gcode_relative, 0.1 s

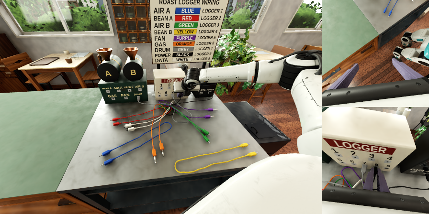R 616 -445 892, 58 -25 -78, -39 -92 0, 12. L 326 393 1021, 17 -20 -97, -77 -64 0, 128. Base. Head -29 40. Camera 142 -40 1302, 67 -37 -64, -49 -87 0

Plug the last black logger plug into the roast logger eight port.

T1 G91 G1 X0.0 Y0.0 Z0.0 A0.0 B0.0 C0.0 S0.0
